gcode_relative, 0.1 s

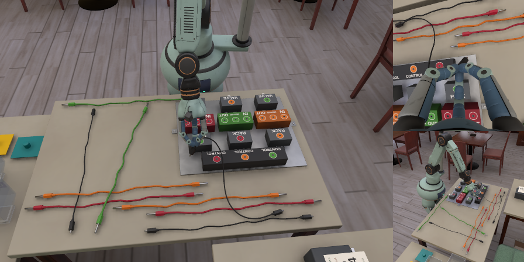R 489 15 135, 48 11 -87, -44 -83 -35, 0, tips 0 -6 146, 7 4 146, -8 6 147. Base. Camera 1077 28 884, -65 -1 -76, -3 100 1

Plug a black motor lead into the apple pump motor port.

G91 G1 X-16.3 Y15.7 Z0.9 A3.8 B1.8 C1.0 S0.0
